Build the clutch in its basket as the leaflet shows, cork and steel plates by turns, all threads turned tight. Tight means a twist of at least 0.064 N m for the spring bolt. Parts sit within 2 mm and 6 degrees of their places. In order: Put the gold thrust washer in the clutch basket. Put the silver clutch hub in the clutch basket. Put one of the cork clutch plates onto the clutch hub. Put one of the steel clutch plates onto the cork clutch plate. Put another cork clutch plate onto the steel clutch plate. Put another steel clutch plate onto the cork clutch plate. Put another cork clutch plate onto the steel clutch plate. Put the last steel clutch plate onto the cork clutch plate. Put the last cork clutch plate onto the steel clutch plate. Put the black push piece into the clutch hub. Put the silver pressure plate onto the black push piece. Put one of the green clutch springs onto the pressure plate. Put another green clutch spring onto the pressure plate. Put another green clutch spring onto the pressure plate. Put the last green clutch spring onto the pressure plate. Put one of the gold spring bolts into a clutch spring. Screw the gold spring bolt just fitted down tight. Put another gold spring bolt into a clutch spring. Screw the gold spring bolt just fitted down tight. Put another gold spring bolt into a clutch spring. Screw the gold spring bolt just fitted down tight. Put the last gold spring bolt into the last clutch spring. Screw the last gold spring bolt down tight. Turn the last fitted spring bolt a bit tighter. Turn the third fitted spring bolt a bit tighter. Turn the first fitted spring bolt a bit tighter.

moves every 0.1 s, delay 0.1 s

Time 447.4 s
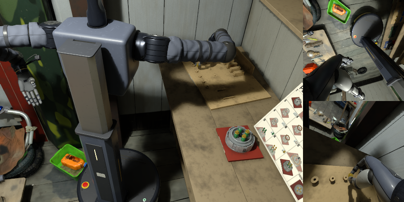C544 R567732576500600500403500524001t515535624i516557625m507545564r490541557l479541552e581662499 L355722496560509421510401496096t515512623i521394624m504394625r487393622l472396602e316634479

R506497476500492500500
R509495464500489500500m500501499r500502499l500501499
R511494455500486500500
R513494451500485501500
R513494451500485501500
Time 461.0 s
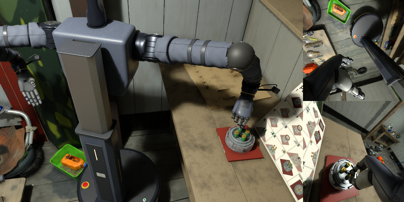C544 R601724447501600501461501408001t516535624i516557625m507545563r490543556l478542551e571621429 L355722496560509421510401496096t515512623i521394624m504394625r487393622l472396602e316634479

R497499499
R498501500
R499502500
R500503500
R500503500
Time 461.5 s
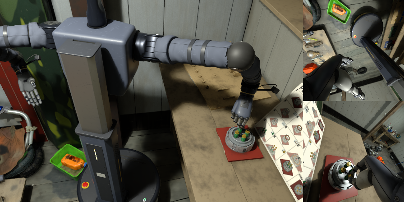C544 R600724447501600501461501408001t515535624i516557625m507545563r490543556l478542551e571621429 L355722496560509421510401496096t515512623i521394624m504394625r487393622l472396602e316634479

hold
R501503499
hold
hold
R500500500
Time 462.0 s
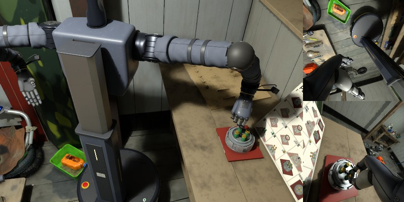C544 R600724447501600501461501408001t515535624i516557625m507545563r490543556l478542551e571621429 L355722496560509421510401497096t515512623i521394624m504394625r487393622l472396602e316634479

R500498500
R500498500
R499499501
R499501501
R499502500
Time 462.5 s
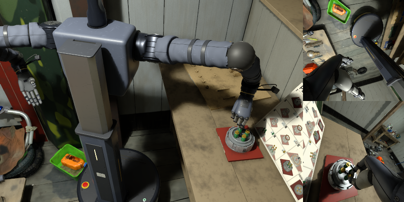C544 R600724447500600501461501408001t515535624i516557625m507545563r490543556l478542551e571620429 L355722496560509421510401496096t515512623i521394624m504394625r487393622l472396602e316634479

R500503499
R500503500e501504500
Re500504498
R500500500
hold
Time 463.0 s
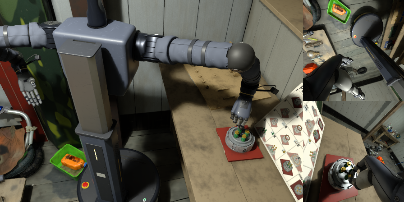C544 R599725447501600501461501408001t515535624i516557625m507545563r490543556l478542551e571622429 L355722496560509421510401496096t515512623i521394624m504394625r487393622l472396602e316634479

hold
R500501500
R501502500
R501502500500502500500
R500501500500507500500
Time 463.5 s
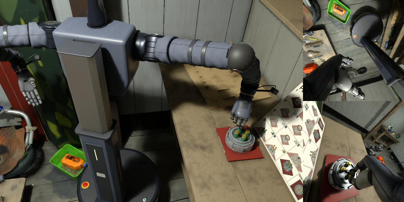C544 R600725447501600501459501409002t515534624i516556625m507545563r490543556l478542551e572622429 L355722496560509421510401496096t515512623i521394624m504394625r487393622l472396602e316634479

R500501500500523500500
R500501500500540500500
R500501500501548501500e502510499
R501501500501550500500
R501501500500550500500
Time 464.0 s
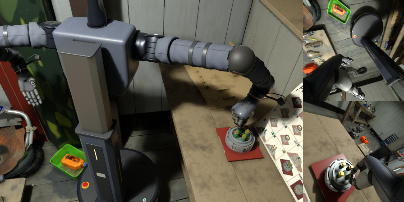C544 R599725447501600500409501458002t515534624i516556625m507545563r490543556l478542551e572625429 L355722496560509421510401496096t515512623i521394624m504394625r487393622l472396602e316634479

R500501500500549500500e494505490
R500501500501549500500
R501501500501550500500
R501501499500550500500e484499480
R500501499500550499500t503512497i501491497
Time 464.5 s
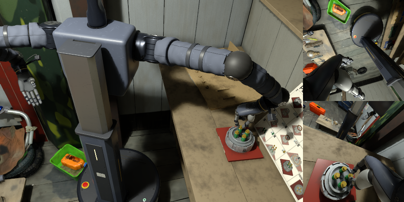C544 R600725448500600499409500541002t514534624i516556625m507545563r490543556l478542551e569626424 L355722496560509421510401496096t515512623i521394624m504394625r487393622l472396602e316634479

R500501499500550499500
R500501499501550500500
R500501499501550500500e471492476
R500501499500546500500
R499501499500528499500
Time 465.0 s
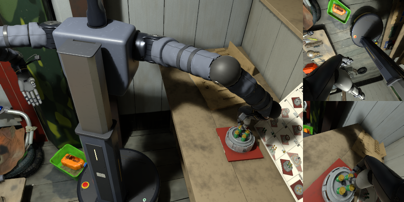C544 R600725448500600499480500598001t515535624i516557625m507545563r490543556l478542551e556623412 L355722496560509421510401496096t515512623i521394624m504394625r487393622l472396602e316634479

R499501499500510499500
hold
hold
R499500499500499500500t502508497i501492497
R499500499500495500500t501503499i501497499
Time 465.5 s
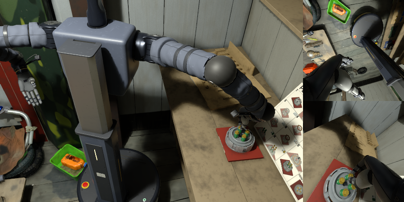C544 R600725448500600500497500600001t515535624i516557626m507545563r490543556l478542551e552621409 L355722496560509421510401496096t515512623i521394624m504394625r487393622l472396602e316634479

R500501500500478500500t500499500i500501500
R500501500500460500500t500498500i500502500
R500501500499453500500t500496500i500503500e524511518
R500500500499452500500t500496500i500503500
R500500500500452500500
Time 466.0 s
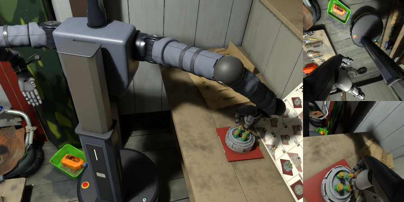C544 R600725448501600500440501580007t515532624i516561626m507545563r490543556l478542551e560624414 L355722496560509421510401496096t515512623i521394624m504394625r487393622l472396602e316634479

R500500500500452500500t500499500i499502500
R499500501499453500500m500498503r500498502l501498502e517503520
R499500501499453500500m500500504r500499503l500499502
R500500500499452500500m500500505r500498507l501498505
R500500500499452500500m500500503r500499504l500499503e508500511
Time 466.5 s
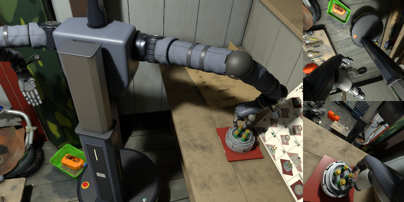C544 R600725447501600500400501491009t515530624i515564626m507545567r490542559l478540554e571626427 L355722496560509421510401496096t515512623i521394624m504394625r487393622l472396602e316634479

R500500500500452500500m500498505l501498503
R500500500500453500500m500498505r500500502l501499503
R500500500499453500500r500500503
R500500501499452500500r500500502l500500502e498493500
R500500500500453500500m499501502r500500502
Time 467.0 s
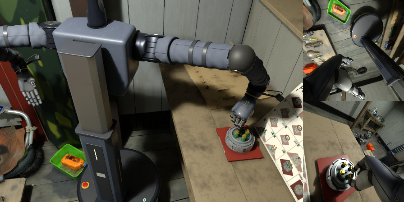C544 R600725447500600500440500420008t515530624i515564626m507542572r490541564l479539558e573624430 L355722496560509421510401496096t515512623i521394624m504394625r487393622l472396602e316634479

R500500499500453499500l500500501
R500500499500452499500e492486495
R501499500500456500500r500499501
R500499501500473500500
hold
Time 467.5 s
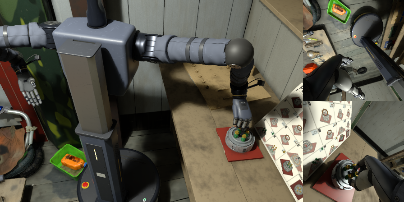C544 R599725447499600501524501403009t515530624i515564626m506543574r490540566l479539559e568616428 L355722496560509421510401496096t515512623i521394624m504394625r487393622l472396602e316634479

hold
hold
hold
hold
R500501500500502500500t500504501i501493500
R501501499500504500500
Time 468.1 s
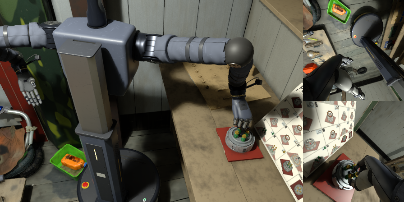C544 R600725447500600501524501403009t515530624i515564626m506543574r490540566l479539559e568616428 L355722496560509421510401496096t515512623i521394624m504394625r487393622l472396602e316634479

R501501499500504500500t500505500i501493500
R500500500500504500500t500503499i500496499
R500500500500504500500t501508497i501493497m500500499r500500499
R500501501500507500500t501509497i501492497m500500497r500500497l500501498
R500501500500525500500t501510498l501500497
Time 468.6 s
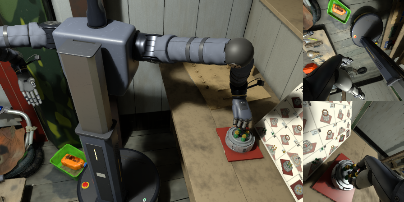C544 R600725447500600500515501401002t515533624i516557625m506544574r490540565l479539559e569617428 L355722496560509421510401496096t515512623i521394624m504394625r487393622l472396602e316634479

R500501500500544500500t501510497i501492497m501500497r500500497l501500497e507515502
R500501500500551500500t502511497i501491497m501500497r500500497l501501498
R500501500500552500500t503512496i502490497m500500497r500500497l500500498
R500501500500553500500t503513496i502489496m500500497r500500497l500500498e504512501
R500501500501553500500
